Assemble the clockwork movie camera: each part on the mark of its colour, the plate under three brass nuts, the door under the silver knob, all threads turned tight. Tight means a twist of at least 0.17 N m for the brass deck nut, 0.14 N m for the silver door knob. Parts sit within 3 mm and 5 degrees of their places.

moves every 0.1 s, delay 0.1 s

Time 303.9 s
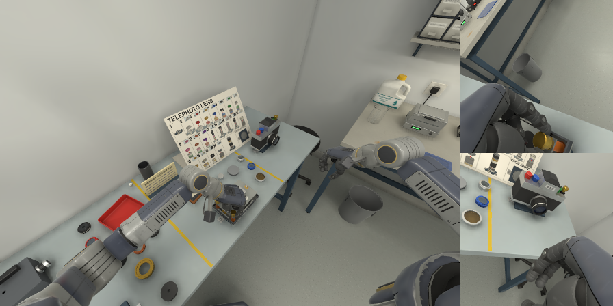C545 R584627352500600500473500596021t514529624i523564625m507565625r490540566l479539560e619584254 L501656330500600500402500482002t503467625i527446626m507455571r491459563l478460557e420619277

Lt497502500i503496500
Lt503506499i498494499
Lt510508500i491492500
Lt514507500i486493500
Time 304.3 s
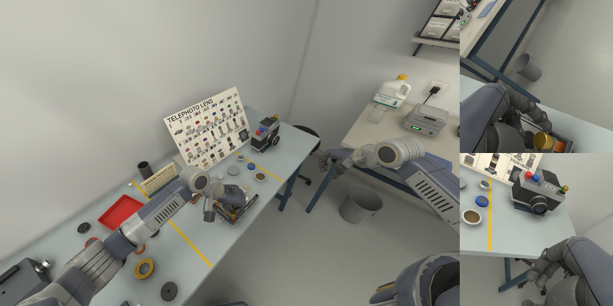C545 R584628352500600500473500596021t514529624i523564625m507565625r490540566l479539560e619583254 L501656330500600500402500482010t504472624i526440626m507455571r491459563l478460557e420619277

Lt512503500i489497500
Lt507497499i495504499
Lt503491498i500510498
Lt501488498i502512498
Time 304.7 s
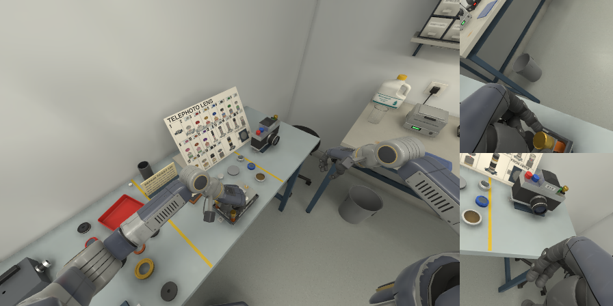C545 R584627352500600500473500596021t514529624i523564625m507565625r490540566l479539560e619584254 L501656330500600500402500482010t516472624i516439625m507455571r491459563l478460557e420619277

Lt498490498i501511498
hold
Lt497490498i503510497
Lt496489498
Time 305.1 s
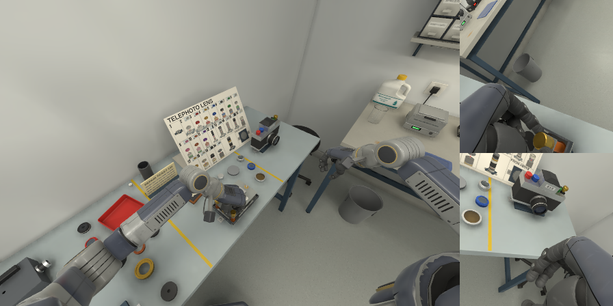C545 R584627352500600500473500596021t514529624i523564625m507565625r490540566l479539560e619584254 L501656330500600500402500482009t514472624i516441626m507455571r491459563l478460557e420619277

Lt496488498i505511497
Lt496487498i504511497
Lt497487498i503512497
Lt499487498i502512496
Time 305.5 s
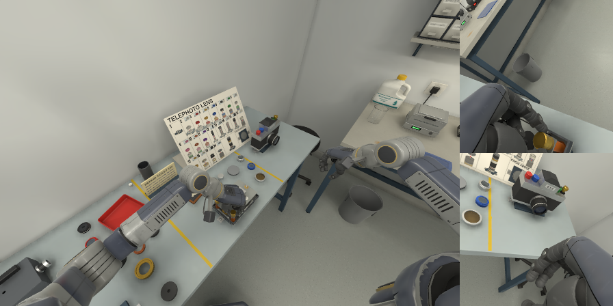C545 R584627352500600500473500596021t514529624i523564625m507565625r490540566l479539560e619584254 L501656330500600500402500482005t507469625i523443626m507455571r491459563l478460557e420619277

Lt501487498i500512496
Lt497498500i503502500
Lt495501500i503499500
Lt496502500i504498500
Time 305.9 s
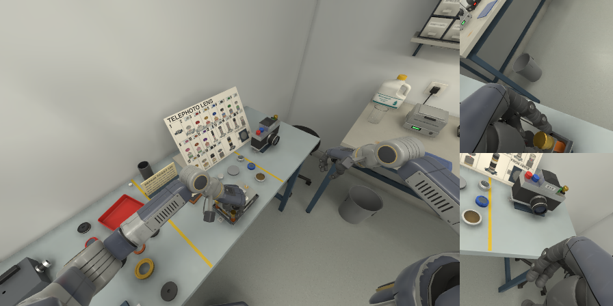C545 R584628352500600500473500596021t514529624i523564625m507565625r490540566l479539560e619584254 L501656330500600500402500482002t503467625i528445626m507455571r491459563l478460557e420619277

Lt500504500i499495500
Lt507507500i493493500
Lt513508500i487493500
Lt514506500i488495500
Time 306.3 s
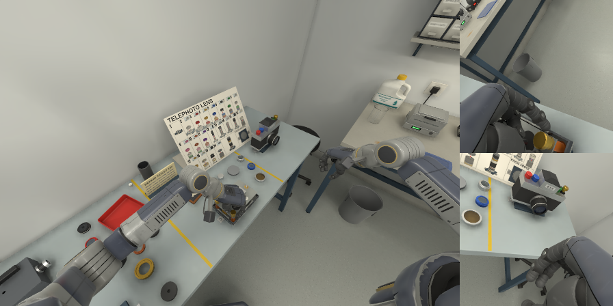C545 R584627352500600500473500596021t514529624i523564625m507565625r490540566l479539560e619584254 L501656330500600500402500482012t507473625i522438626m507455571r491459563l478460557e420619277

Lt509500499i493501499
Lt504493499i498507499
Lt501488498i501512498
Lt499489498i502511498
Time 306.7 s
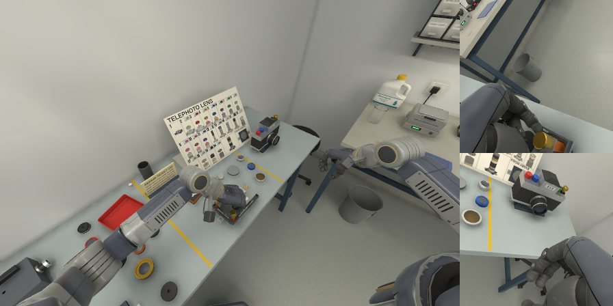C545 R584627352500600500473500596021t514529624i523564625m507565625r490540566l479539560e619584254 L501656330500600500402500482010t516472624i515440626m507455571r491459563l478460557e420619277

Lt498490498
Lt497490498i502510497
Lt497490498i503510497
Lt496489498i504511497
